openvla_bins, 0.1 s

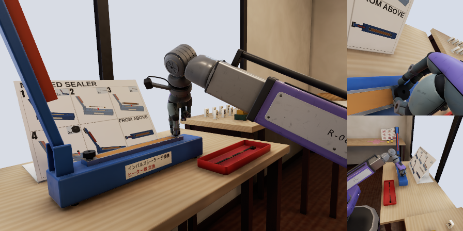R 6 47 694, 5 99 13, -6 -13 99, 23, tips 16 28 121, 24 66 123, 6 68 122, -8 29 68, -17 30 58. Base. Camera 236, -4 -99 -13

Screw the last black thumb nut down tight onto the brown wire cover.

128 128 128 126 86 122 58 128 128 128 128 128 128 128 128 128 128 128 128 128 128 128 128 128 128
